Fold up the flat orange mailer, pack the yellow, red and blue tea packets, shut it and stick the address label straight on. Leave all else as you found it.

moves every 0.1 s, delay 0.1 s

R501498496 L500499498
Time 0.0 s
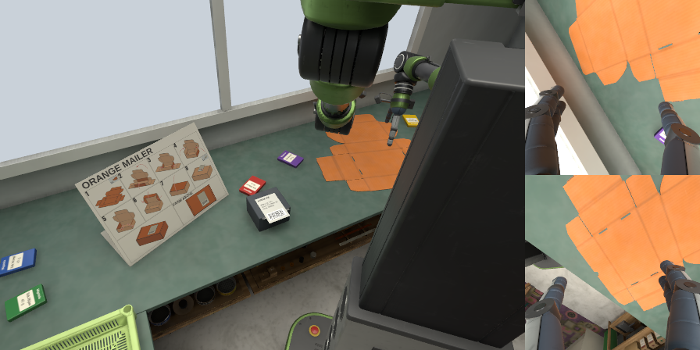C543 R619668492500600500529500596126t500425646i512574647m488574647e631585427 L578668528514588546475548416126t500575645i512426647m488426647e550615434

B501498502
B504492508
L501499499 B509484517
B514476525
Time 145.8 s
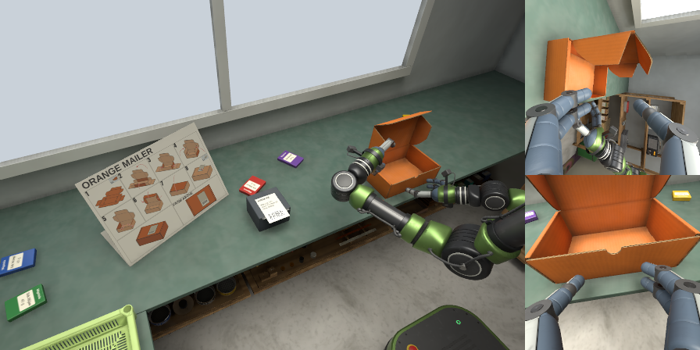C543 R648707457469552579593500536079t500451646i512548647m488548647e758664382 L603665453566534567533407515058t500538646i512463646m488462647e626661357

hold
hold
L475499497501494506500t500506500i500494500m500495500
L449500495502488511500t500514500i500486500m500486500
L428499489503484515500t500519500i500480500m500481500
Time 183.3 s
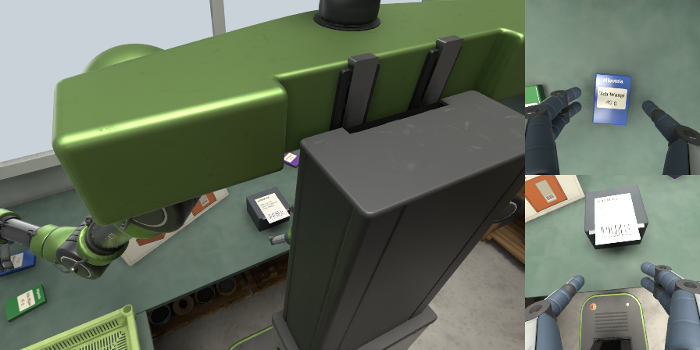C543 R520699397470577557590503542079t500451645i512547647m488548646e636636379 L309707383476597490460500592085t500551645i512449646m488448647e411642346

L501527500i500499500
L501518500i500498500m500499500
hold
hold
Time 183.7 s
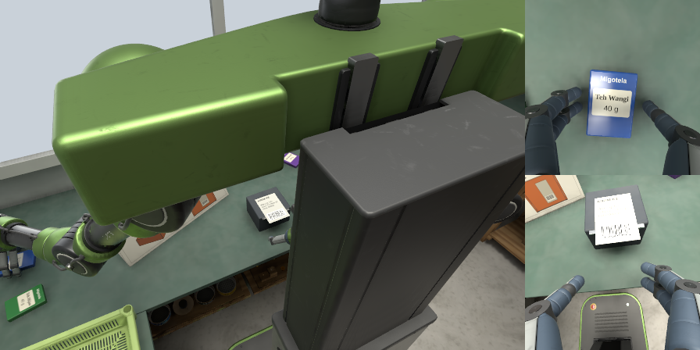C543 R520699397470577557590503542079t500451645i512547647m488548646e636636379 L309715383476597490460500592085t500552645i512449647m488449646e409641346

Lt500495500i500504500m500505500
L501502499500500500500t500488500i500512500m500512500
Lt500488500i500512500m500513500
L501501499t500488500i500512500m500513500
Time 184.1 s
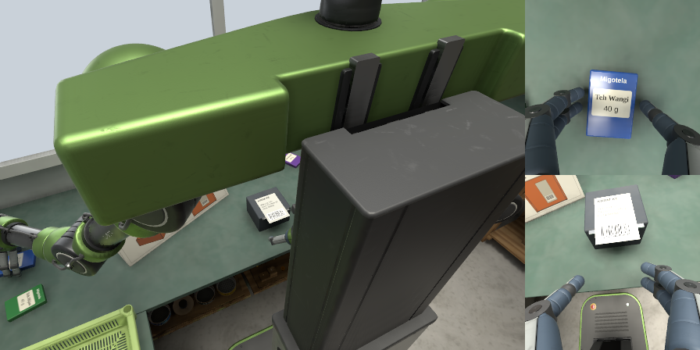C543 R520699397470577557590503543079t500451645i512547647m488548646e636636379 L309715383476597489460500592074t500544645i512456647m488452646e409640347

Lt500495500i500505500m500512500
Lt500498500i500501500m500501501
Lt500495499i500506499m500501500
Lt500490498i500509499m500504500
Lt500489498i500510499m500506500
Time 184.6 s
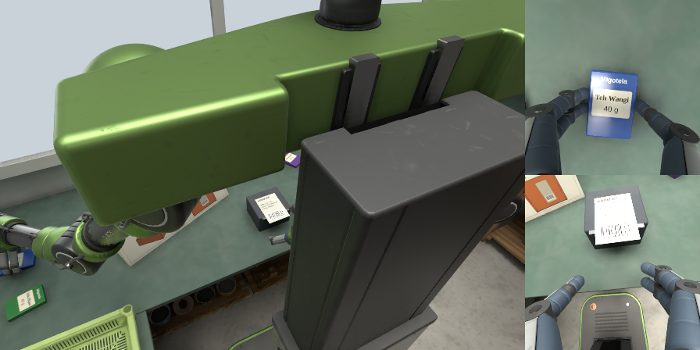C543 R520699397470577557590503542079t500451645i512547647m488548646e636636379 L309715383476597489461501592063t500539645i512460647m488458646e409640347

Lt500489499i500512499m500508500
Lt500489499i500513499
Lm500508500
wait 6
L515486494501504500500
L529470488501509500500
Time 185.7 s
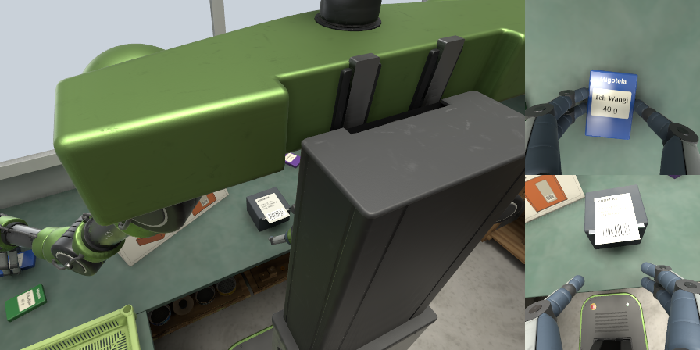C543 R520699397470577557590503542079t500451645i512547647m488548646e636636379 L309715383476597489461501592061t500537645i512460647m488459646e409640347

L545459480500513500500
L558457475500516500500
L569462472500517500500
L575468472500518500500
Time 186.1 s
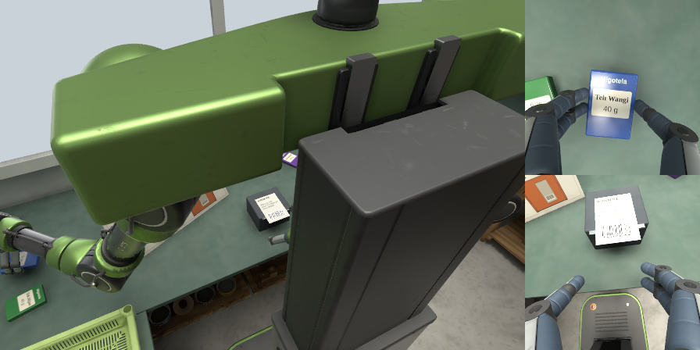C543 R519699397471577557590503542079t500451645i512547647m488548646e636636379 L321705379475597493472500596061t500537645i512460647m488459646e422651341

L578473474500518500500
L580476477499519499500
L581478481499519499500
L583480486499519499500
